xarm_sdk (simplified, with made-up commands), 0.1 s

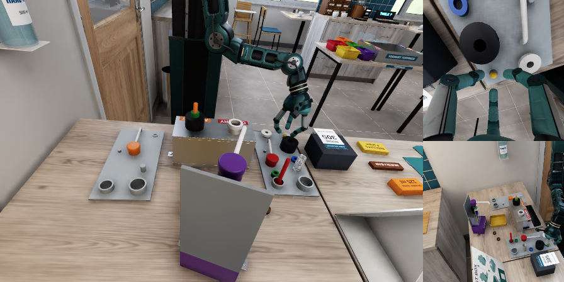R 269 339 46, 0 0 -100, -86 -51 0, 41, tips 0 -28 152, 26 15 152, -25 14 152. Base. Camera 898 -80 505, -77 15 -62, 12 99 10
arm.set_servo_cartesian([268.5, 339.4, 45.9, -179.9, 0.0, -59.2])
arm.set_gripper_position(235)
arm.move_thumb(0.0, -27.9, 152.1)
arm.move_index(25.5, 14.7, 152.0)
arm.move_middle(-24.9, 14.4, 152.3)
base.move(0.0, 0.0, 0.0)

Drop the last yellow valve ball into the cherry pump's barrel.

arm.set_servo_cartesian([268.5, 339.5, 34.8, -179.9, 0.1, -59.2])
arm.set_gripper_position(187)
arm.move_thumb(0.0, -25.9, 151.1)
arm.move_index(22.5, 12.7, 151.0)
arm.move_middle(-21.9, 12.4, 151.3)
